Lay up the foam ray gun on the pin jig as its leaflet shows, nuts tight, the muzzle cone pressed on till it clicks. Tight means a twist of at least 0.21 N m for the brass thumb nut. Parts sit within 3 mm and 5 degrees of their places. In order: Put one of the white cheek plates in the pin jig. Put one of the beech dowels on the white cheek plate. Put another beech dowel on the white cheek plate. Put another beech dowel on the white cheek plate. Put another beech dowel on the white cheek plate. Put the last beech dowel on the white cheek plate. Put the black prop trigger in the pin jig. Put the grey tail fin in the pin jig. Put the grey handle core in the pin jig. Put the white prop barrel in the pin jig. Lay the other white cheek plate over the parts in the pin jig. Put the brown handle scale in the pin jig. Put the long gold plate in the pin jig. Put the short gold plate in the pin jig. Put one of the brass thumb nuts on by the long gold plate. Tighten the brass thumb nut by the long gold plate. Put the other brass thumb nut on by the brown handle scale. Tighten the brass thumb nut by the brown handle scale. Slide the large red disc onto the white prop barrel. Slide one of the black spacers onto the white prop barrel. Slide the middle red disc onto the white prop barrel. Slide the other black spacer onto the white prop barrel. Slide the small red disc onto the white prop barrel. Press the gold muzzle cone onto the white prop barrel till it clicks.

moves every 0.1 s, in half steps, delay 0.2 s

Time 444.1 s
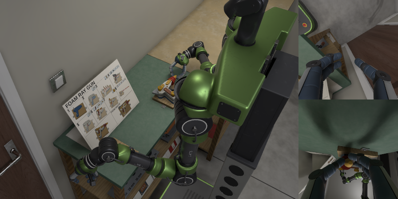C547 R550809587462555426592519467020t500481645i512513645m488523648e596764538 L438787396474597503411477461030t500524646i512476646m488477646e546775401

R513498519502500500500t500488501i500515501m500511500
R521490528510496500500t500480500i500521500m500519500
R519474518531490499500t500475500i500526500m500524500
R513456496553482499500t500473500i500528500m500527500
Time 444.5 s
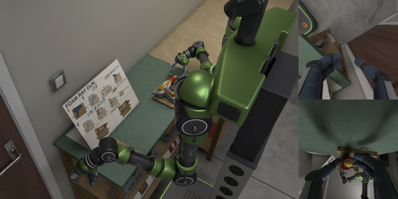C547 R551809589462556426592519467040t500471646i512527647m488529647e596763541 L438787396474597503411477461030t500524646i512476646m488477646e546775401

R503442474569476498500t500473500i500527500m500527500
R498434463580474498500t500481499i500520499m500520499
R495432459586470497500i500511499
R495432457592468496500
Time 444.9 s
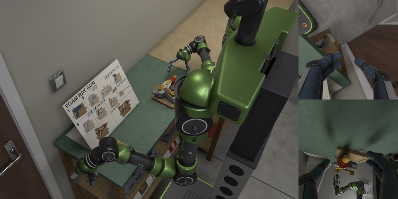C547 R553802589470577443595526484106t500438646i512561647m488561648e596768530 L439787396474597503411477461030t500524646i512476646m488477646e546775401

R495434457596466496500
R497432457598466497500t500499500
R498428455598466497500
R498428455592468496500
